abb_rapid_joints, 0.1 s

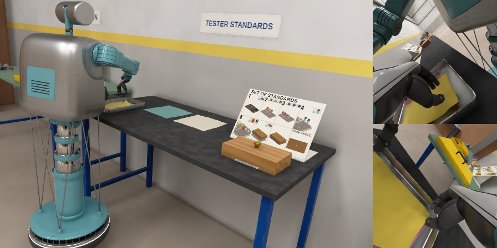R joints 79 -2 -81 37 86 -58 -45, 598 15 62, 8 -20 -98, 23 96 -18, 24, tips 15 28 125, 21 67 125, 5 66 125. L joints 63 38 -75 96 105 -58 -62, 403 62 64, -5 -18 -98, 23 96 -19, 25, tips 15 -27 124, 21 -67 125, 4 -67 125. Torso joints 350. Base. Camera -1222 -1170 548, 89 33 -30, 37 -93 8
T_ROB_R: MoveAbsJ [79.0,-2.5,-81.2,36.5,85.9,-58.2,-45.2], vmax, fine, tool0;
T_ROB_R: g_MoveTo 24.1;
T_ROB_R: Set_thumb [15.1,27.5,124.6];
T_ROB_R: Set_index [21.3,66.8,125.5];
T_ROB_R: Set_middle [4.5,66.5,125.2];
T_ROB_L: MoveAbsJ [62.6,38.3,-75.4,95.8,105.2,-57.6,-61.8], vmax, fine, tool0;
T_ROB_L: g_MoveTo 24.8;
T_ROB_L: Set_thumb [15.0,-26.8,124.0];
T_ROB_L: Set_index [21.1,-66.5,125.4];
T_ROB_L: Set_middle [4.3,-66.8,125.3];
Set_torso [349.9];
Set_base [0.0,0.0,0.0];

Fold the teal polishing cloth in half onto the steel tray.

T_ROB_R: MoveAbsJ [79.7,0.7,-79.9,42.1,85.9,-58.9,-42.9], vmax, fine, tool0;
T_ROB_R: g_MoveTo 23.9;
T_ROB_R: Set_thumb [15.4,27.4,124.6];
T_ROB_R: Set_index [20.9,67.2,125.6];
T_ROB_R: Set_middle [3.9,67.1,125.6];
T_ROB_L: MoveAbsJ [65.3,38.2,-75.8,98.0,103.7,-58.9,-57.3], vmax, fine, tool0;
T_ROB_L: Set_thumb [15.0,-26.4,124.1];
T_ROB_L: Set_index [21.0,-66.6,125.4];
T_ROB_L: Set_middle [4.3,-66.7,125.3];
